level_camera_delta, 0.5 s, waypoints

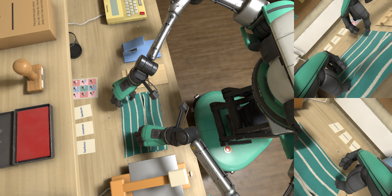R -89 848 301, 0 100 -1, -90 -1 -43, 34, tips 15 22 124, 24 71 125, 6 71 125, -10 41 66, -22 39 60. L 7 858 160, -12 99 2, 98 12 -15, 34, tips 15 -22 124, 21 -71 126, 4 -71 125, -12 -72 121, -28 -74 109. Base. Camera 1651, 0 94 35, 100 0 0

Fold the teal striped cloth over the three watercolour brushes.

R500500500500500500499t500500500i500500500m500500500r500500500l500500499 L475511496500500500499t500500500i500501500m500501500r500500500l500500500 B500500500
